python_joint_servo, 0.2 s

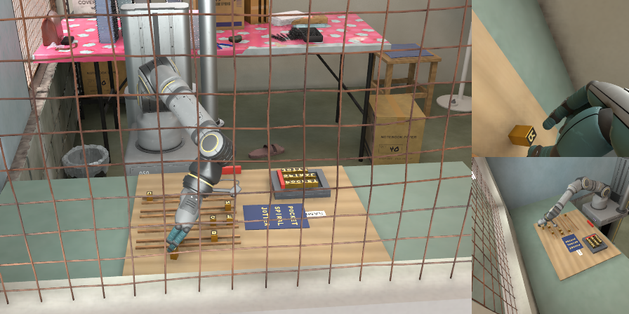R joints -3 54 27 59 110 -66 -128, 646 55 52, -13 -44 -89, 96 -27 -1, 13, tips 12 22 104, 13 58 105, 5 37 62. Torso joints 485. Base. Camera 1624 114 743, -89 7 -45, 8 100 -1
arm.servo_j([-0.051, 0.946, 0.471, 1.028, 1.915, -1.152, -2.237])
arm.gripper.move(0.013)
arm.move_thumb(0.012, 0.022, 0.104)
arm.move_index(0.013, 0.058, 0.105)
arm.move_middle(0.005, 0.037, 0.062)
torso.move(0.485)
base.move(0.000, 0.000, 0.000)

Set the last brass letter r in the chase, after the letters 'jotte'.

arm.servo_j([-0.053, 0.950, 0.468, 1.033, 1.911, -1.147, -2.229])
arm.gripper.move(0.014)
arm.move_index(0.013, 0.057, 0.106)
arm.move_middle(0.005, 0.037, 0.063)
